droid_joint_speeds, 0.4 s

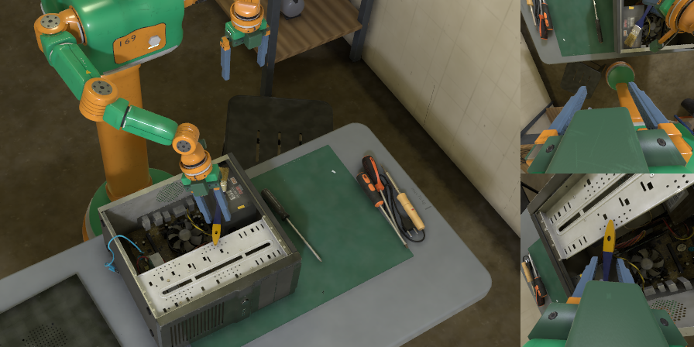R joints 90 2 -110 52 -92 54 -90, 531 -8 160, 40 13 -91, -51 -79 -34, 35. L joints 149 29 -125 82 138 -99 41, 346 157 405, 0 0 -100, 0 -100 0, 80. Torso joints 804. Camera 1364 -487 1690, -47 33 -81, 51 86 6

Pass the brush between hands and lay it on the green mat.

[0.00, -0.01, 0.00, -0.02, 0.00, 0.00, -0.01, 1.00, 0.00, 0.00, 0.00, 0.00, 0.00, 0.00, 0.00, 0.00, 0.000]
